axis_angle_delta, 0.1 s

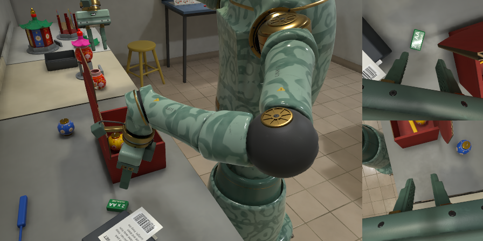R 555 -185 271, -13 40 -91, 95 33 1, 30. L 433 305 111, 27 -7 -96, -18 -98 2, 50. Base. Camera 342 813 599, -7 -83 -55, -100 8 0

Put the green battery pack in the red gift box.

right position: 0.1 0.0 0.0
left position: 0.8 1.3 -2.4; rotation: 0.37 0.33 -0.87 2.9
base: 0.0 0.0 0.0
